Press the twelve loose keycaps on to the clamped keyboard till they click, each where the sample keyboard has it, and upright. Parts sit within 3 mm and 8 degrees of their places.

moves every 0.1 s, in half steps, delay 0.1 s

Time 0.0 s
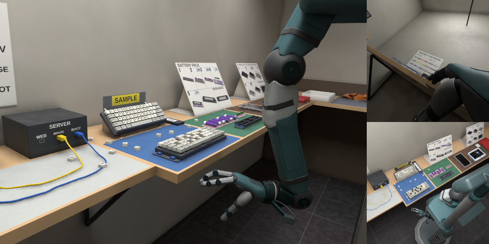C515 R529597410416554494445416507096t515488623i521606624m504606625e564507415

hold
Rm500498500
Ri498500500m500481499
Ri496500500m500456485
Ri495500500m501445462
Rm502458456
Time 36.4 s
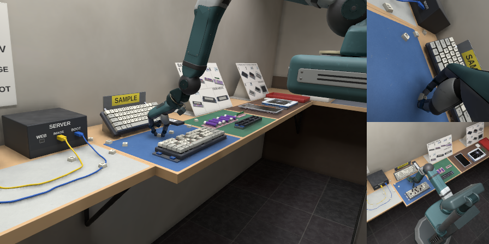C515 R483576491506597523404499527005t514532625i516560626m506544572e534442458

R504502509465552517500
R504504509467554520500
R506504508468554524500
R506504505469554526500
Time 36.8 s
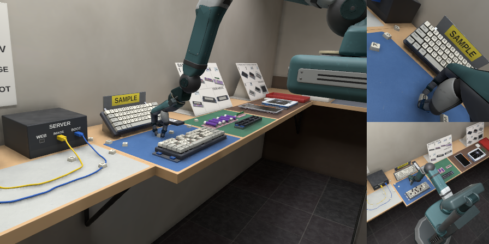C515 R484576492497600497421499562005t514532625i516560626m506544572e535442460

R508504504473552528500
R508504504477546530500
R507506502485536527500
R507502500489524519500
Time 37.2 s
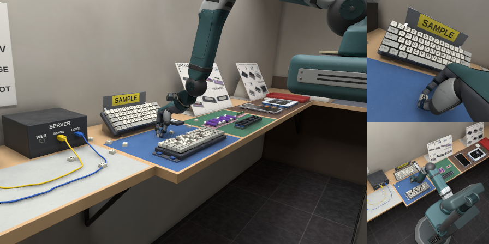C515 R484576492473595484448500586004t514533625i516560626m506544572e536443462

R512478493
R521452484500498500500
R543442464506488491500
R566446445509480486500
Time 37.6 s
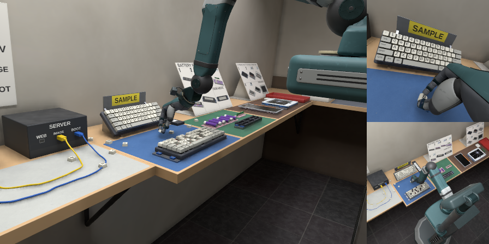C515 R488570489468593483453500588004t515533625i516560626m506544572e538438462

R579456432513472480500
R586466424514468479500
R586476424515468481500
R579486429514468482500
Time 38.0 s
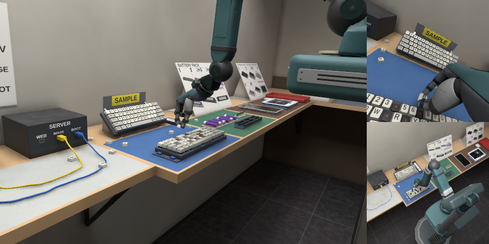C515 R506561475484598488436499577004t515533625i516560626m506544572e544424456

R560502444512474486500
R539516462508482491500
R518516481
hold
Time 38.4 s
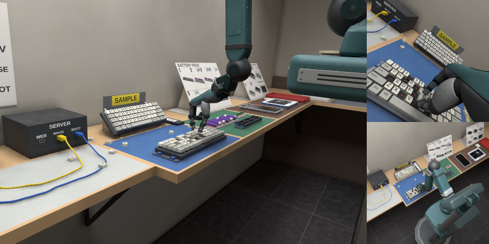C515 R518562465494600494424499565004t515533625i516560626m506544572e544421454

R500502497499500498500
R500500500
hold
hold
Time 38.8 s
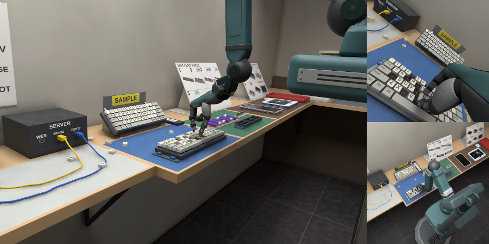C515 R518562465495600494424500565004t515533625i516560626m506544572e544422454

hold
R497512500503494498500
R494522499505490496500
R497524500
R500520500502498499500
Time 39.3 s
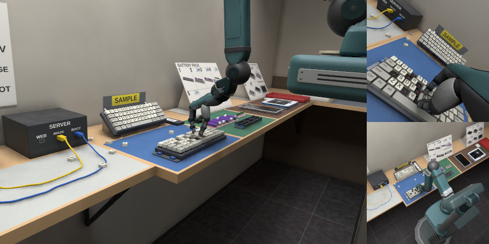C515 R518565465496600496421500562004t515533625i516560626m506544572e542424454

R500512500
hold
hold
Rt501502499i500498499m500500499
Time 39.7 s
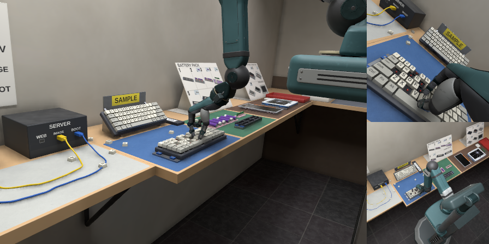C515 R518567465497600496421500561004t515533625i516560626m506544572e541427455

Rt500501500i500499500
Rt500499500i500501500m500500501
Rt500497500i500503500m500500501
Rt500495500i500505500
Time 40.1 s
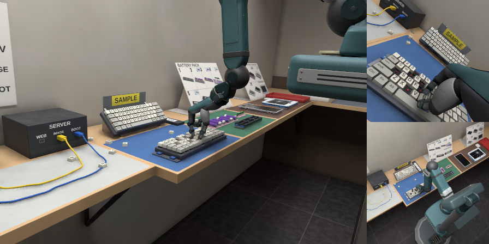C515 R518567465497600496421500561005t515532625i516561626m506544572e541427455

Rt500495500i499505500
Rt500498500i499503500m500500501
hold
Rt500501500i500500499
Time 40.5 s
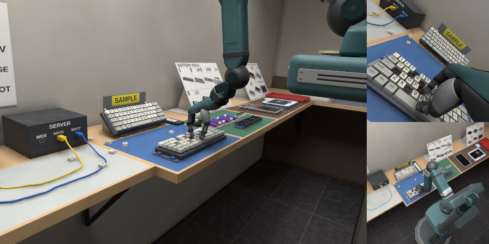C515 R518567465497600496421500561012t515528625i515565626m506544573e541427455

R500496500
R500490500
hold
hold
hold
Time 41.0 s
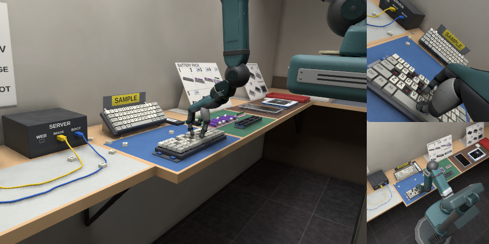C515 R518566465497600496421500561012t515528625i515565625m506544574e541426455

R494496505506500508500
R487494510512498516500
R489496511511498514500
R492502509509500511500
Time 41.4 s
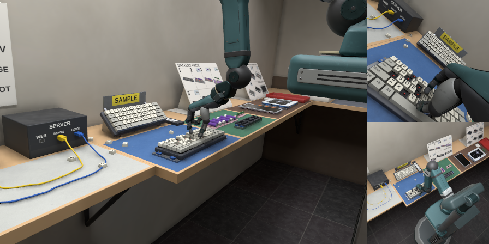C515 R516565466491600500421493561011t515528625i515565625m506544574e540427455

R495508504
R498514501
R500518500
R502520499
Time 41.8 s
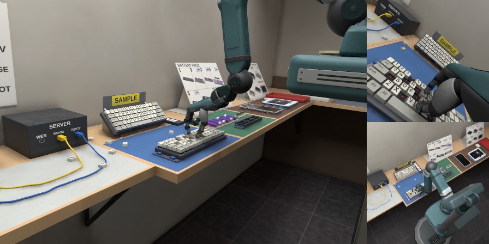C515 R515567468486599504421487560011t515528625i515565625m506544574e539431457

R500520500
R497516502
R495498504
R497480502
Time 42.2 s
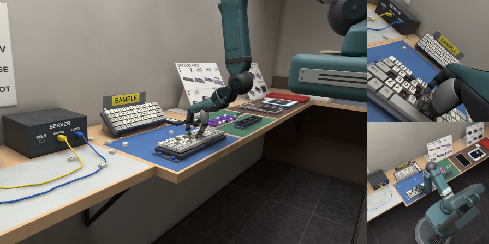C515 R515567467487599504421487560008t515531624i515565625m506544574e538431457

R501480502t500498500
R503488500t500500499
Rt500501500
Rt500501500
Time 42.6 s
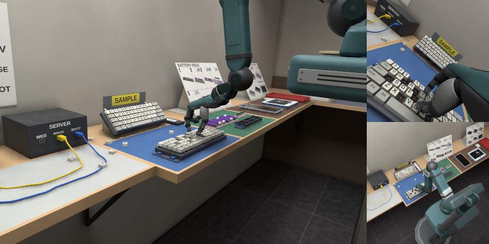C515 R515564467486599504421487560011t515528624i515565625m506544574e540428456

R497498502t500497500i500503500
R489488519497498490500t500496500
R476482538495494476500
R461488565501490474500
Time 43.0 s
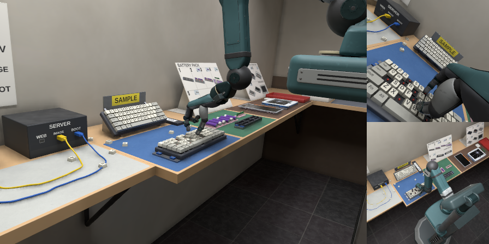C515 R514564469489599503421489560014t515527624i516567625m506544574e541426455

R451502588510484480500
R445514600517480482500
R445522600519478485500
R451526590520480490500
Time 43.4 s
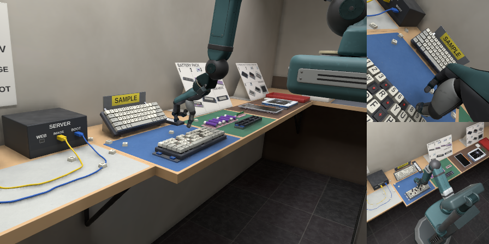C515 R504564486505600508414500550016t515525624i516568625m506544574e544425458

R460528576518484494500
R473532553512488496500
R486536531509494498500
R494536512
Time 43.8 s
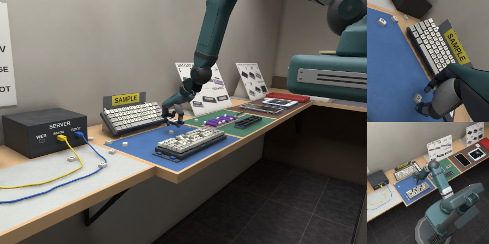C515 R496570503510597521408501539016t515525624i516568625m506544574e542435464

R498532501
R500520500500500500500
hold
hold
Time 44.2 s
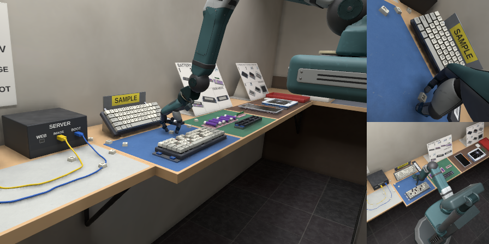C515 R495576504509597522408500538016t515525624i516568625m506544574e540441466

hold
R500500497t500506500i499497500
hold
Ri500496500
Rt500505500i500496500
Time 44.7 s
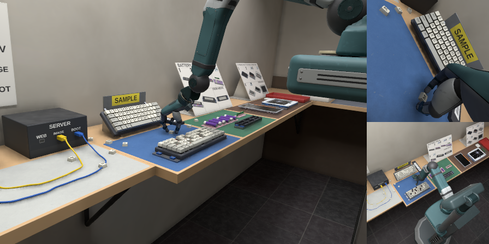C515 R495576504509597522408500538011t515529624i515566625m506544574e540441466

Rt500504500i500496500
R500500500498502501500t500504500i500496500
R501500502492510503500t500504500i500496500
R501502504486522508500t500501500i500499500
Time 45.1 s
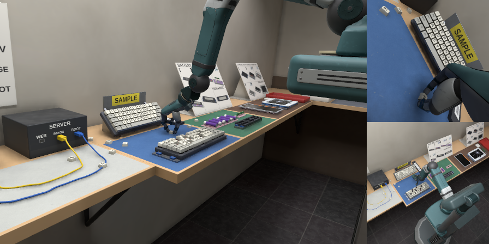C515 R495576504509597522408500538005t515533624i515562625m506544574e540441466

R501502504478534514500m500499499
R502502506473544518500t501501499
R505502506471550522500t502501499m500500498
R506502505474552525500
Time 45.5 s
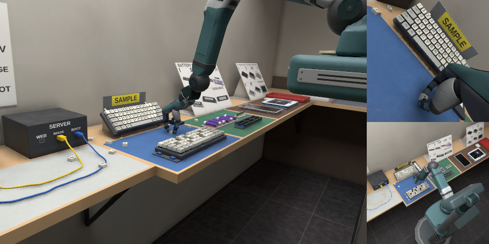C515 R495576504503600506419499559004t514533625i515562626m506544573e541441467

R506502505476550528500
R507502502477550530500
R508502501480548533500
R510504503482548536500
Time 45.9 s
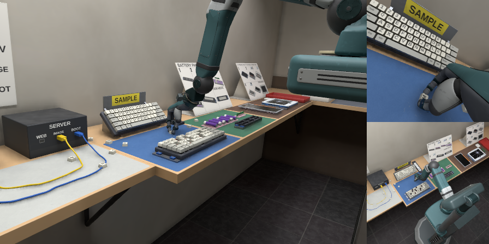C515 R495576504482598489448500585005t515534624i515562626m506544572e542442469

R508504501486546541500
R509506498488542544500i500499499
R509506498491536547500
R509508498492532546500
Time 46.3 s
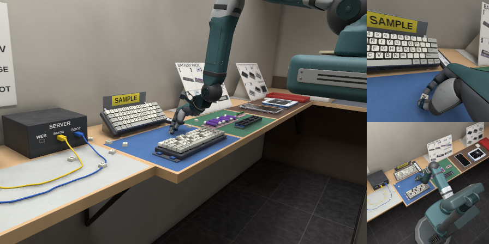C515 R496577505450586490479500598004t516534624i515562625m506544572e542446471

R506506498496522538500
R506504498499514528500t499501500
R502504499501508514500
R500502500
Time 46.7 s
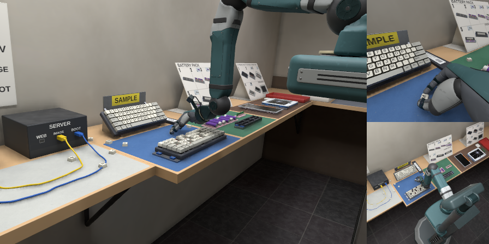C515 R496577504427569498497500600005t516533624i515562625m506544572e541455473

R500502500501500502500
hold
hold
R500500500i500499500
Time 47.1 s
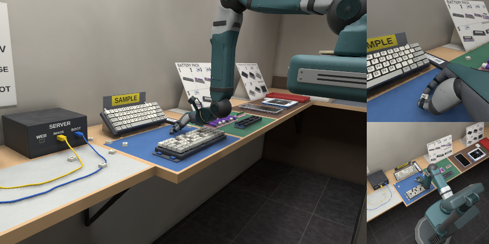C515 R496577504425567499498500600005t516534624i515562625m506544572e541456474

R500498500500498497500
R498496501501492484500t500499500i500501500
R495494504501484472500t500496500i500503500
R492492503506472455500t500494500i500506500
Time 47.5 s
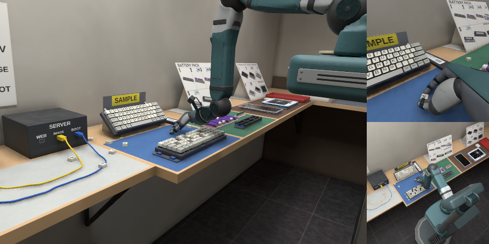C515 R496577504429570497496500600005t516533624i515562625m506544572e541454473

R490490503510460444500t500494500i500505500
R488490501517446439500t500495500i500503500m500500501
R487492500521436439500m500500502
R489494496526430445500
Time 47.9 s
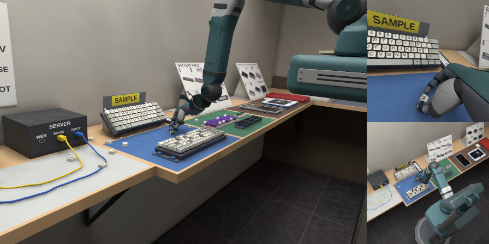C515 R495576505462592489467498594014t515527624i516567625m506544572e543444471

R491496494532426453500i500501500
R492498493538424461500
R493502490542424466500
R496504488548426471500
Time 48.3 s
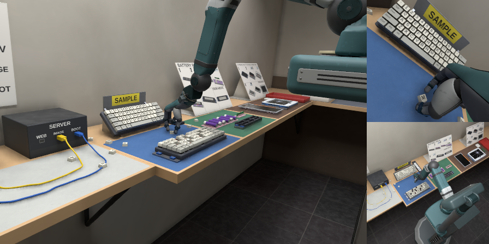C515 R495576504501600503423499564015t515526624i516568625m506544574e542440467

R499504488553430477500
R500506487553438484500
R501508489550450489500
R501506492539466495500
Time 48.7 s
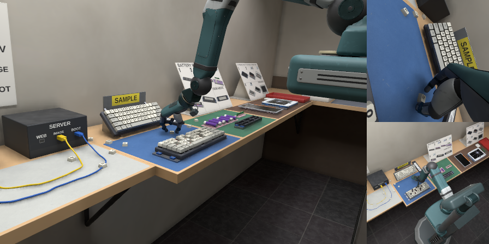C515 R495576503507590542401500516016t515526624i516568625m506544574e539442465

R502504493527478499500
R503502498516490501500
hold
R500502500500500500500
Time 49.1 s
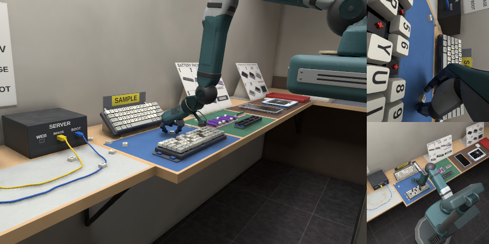C515 R495577503498579562400500498016t515526624i516568625m506544574e537446465

hold
R500500500
hold
R503500500502498499500t500505500i499497500
R506500498506496501500
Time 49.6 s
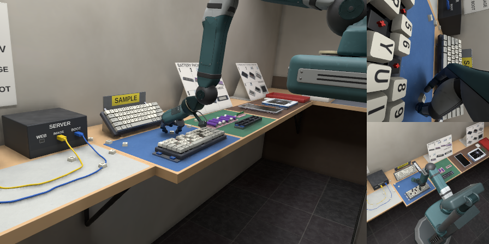C515 R495577503498579562400500498016t515526624i516568625m506544574e537446465

R506500498506496501500i500496500
Rt500504500i500496500
Ri500496500
Rt500503500i500496500
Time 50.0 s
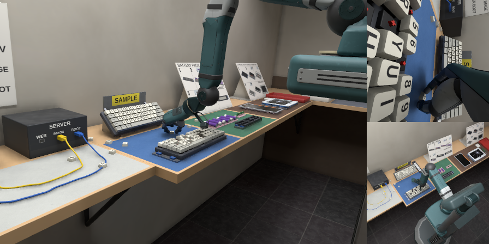C515 R496577503497577564400500496008t515531624i515564625m506544574e537447465

Rt500504500i501496500
Ri501496500
R500500503493504500500t500501500i500499500
R500500503483512501500m500499499
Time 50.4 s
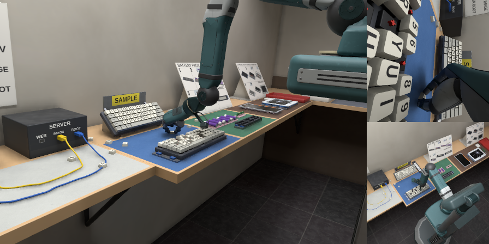C515 R496577503498577564400500496004t515533625i516561626m506544574e537446465

R499500506471522502500i500499499
R498498507462532504500m500500498
R498498507456540506500
R499498508456544508500
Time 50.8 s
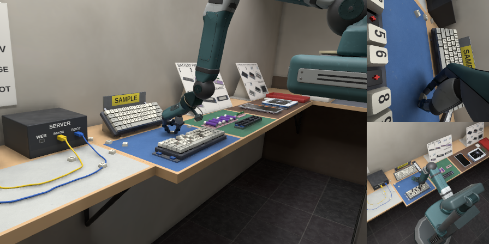C515 R496577503506590544401499515005t514533625i516561625m506544572e538443465

R499500508460548513500
R500500507464550515500
R502500506466550518500
R503502508470552520500
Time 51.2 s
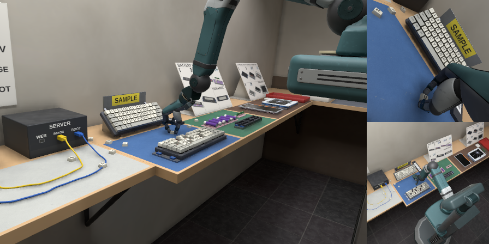C515 R496576503507599513413500549005t514533624i516561625m506544572e541441466

R505502506473552523500
R506502505474552525500
R505502504476550528500
R505502504480546530500
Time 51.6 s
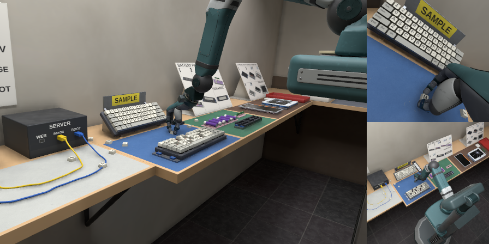C515 R496576504490599492438500579005t515533625i516561625m506544572e542441468

R507502502485540527500
R507504502489528521500
R508490497494516512500
R511464489500502503500
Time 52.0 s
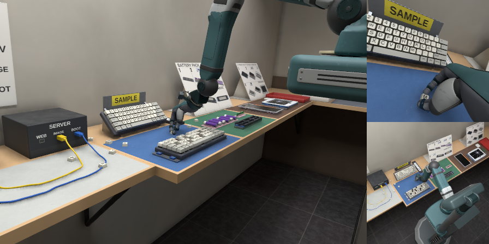C515 R497576504471595487461501592005t515533624i516561625m506544572e543442470

R524444472505490494500t501502499
R544442446507480487500
R558450428509472483500
R567462416511468479500i500498500
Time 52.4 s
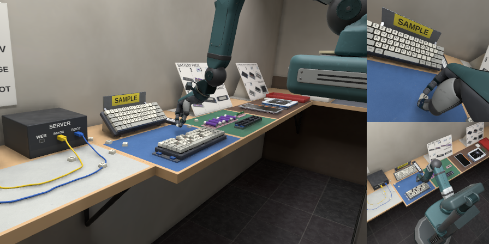C515 R504565496477597488453499588005t516533624i516561625m506544572e546431466

R569472412513464477500
R567478413514462479500
R557492426512468483500
R540512447509476488500
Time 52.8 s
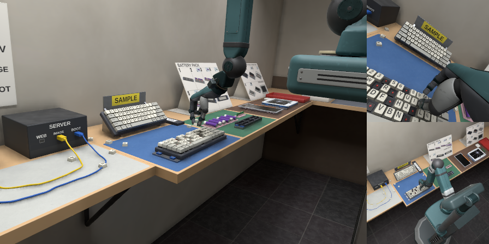C515 R520560478494600495431500573004t516533624i516561625m507544572e550420459

R521518469505486494500
R507510487
hold
hold
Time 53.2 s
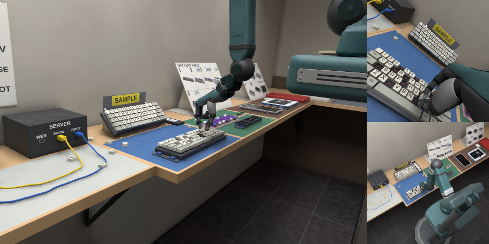C515 R524562473498600498425500567004t516533624i516561625m507544572e548421458

hold
R496510498505490496500
R492520496508482494500
R495526496506486495500
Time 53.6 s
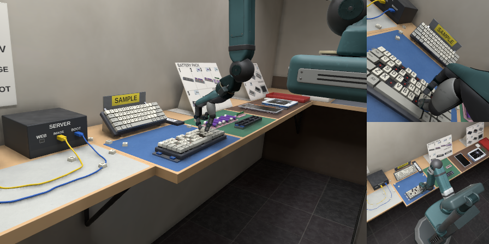C515 R524563472500600500422500563004t516533624i516561625m507544572e547422458

R496524498503494498500
R499516498
hold
hold
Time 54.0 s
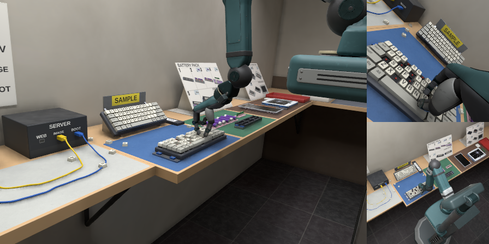C515 R523568472501600502420500559004t516533624i515561625m507544572e544427460

Rt500501500i500499500
hold
Rt500499500i500501500
Rt500497500i500503500
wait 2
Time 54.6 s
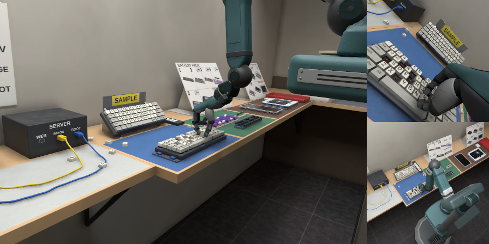C515 R523567472501600502420500559006t516532624i516562625m507544572e544427460

hold
Ri499502500
hold
R500496500
R500492500
R500492500m500500501
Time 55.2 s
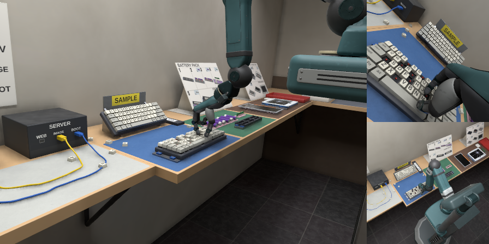C515 R523567472501600502420500559009t516530624i515565625m507544572e544426460

Rt500499500m500500502
hold
hold
R495496506506500508500m500500501
